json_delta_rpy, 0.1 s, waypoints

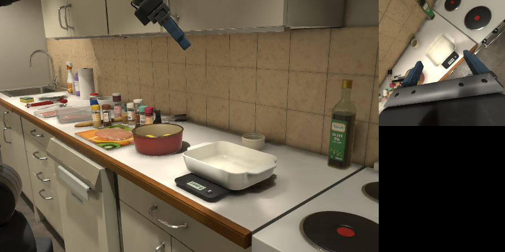R 433 184 431, 59 30 -75, 22 -95 -21, 102. Camera 521 -623 430, -9 96 -26, 100 9 -2

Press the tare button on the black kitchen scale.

{"arm": {"position": {"x": 2.5, "y": 1.8, "z": -20.0}, "rotation": {"roll": 5.5, "pitch": 3.5, "yaw": -6.8}, "grip": 0.73}}
